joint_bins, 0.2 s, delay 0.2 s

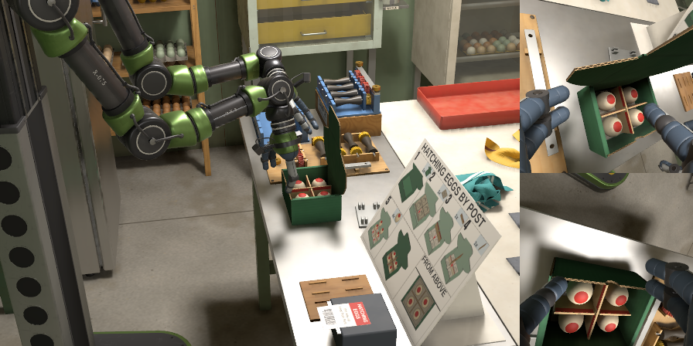R joints -31 20 78 -23 -97 -93, 523 47 125, -14 27 -95, -50 81 30, 78, tips 0 -48 146, 12 46 147, -12 47 147. L joints 21 10 84 76 -96 57, 604 215 181, 53 -48 -70, -21 -87 44, 73, tips 0 46 146, 12 -44 146, -12 -44 147. Torso joints 742. Base. Camera 540 -1610 1051, -4 87 -48, 100 2 -4

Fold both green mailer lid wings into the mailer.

139 128 128 152 118 160 144 128 128 128 128 127 128 128 127 128 128 128 127 127 131 118 149 128 128 128 128 128 128 128 128 128 128 128 128 128
